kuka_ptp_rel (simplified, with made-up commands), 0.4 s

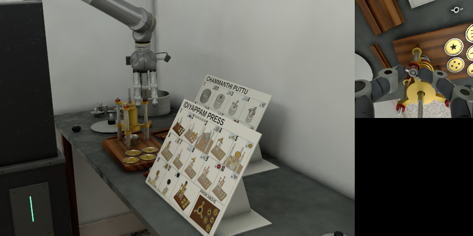R joints 30 54 -70 112 45 74 48, 156 -503 996, 9 -3 -100, -94 33 -9, 18, tips 0 -24 174, 30 108 170, 0 17 176, -30 99 175. Torso joints 843. Base. Camera -1524 175 1437, 86 -42 -29, -44 -90 -3

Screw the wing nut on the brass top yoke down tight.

PTP_REL {A1 -1.12, A2 -2.09, A3 -2.41, A4 -0.74, A5 -3.79, A6 2.21, A7 1.84}
GRIP(43.3)
SET_thumb({thumb_x 0.0, thumb_y -11.4, thumb_z 2.0})
SET_index({index_x 0.0, index_y 10.3, index_z -8.6})
SET_middle({middle_x 0.0, middle_y 16.9, middle_z 2.3})
SET_ring({ring_x 0.0, ring_y 16.5, ring_z -10.1})
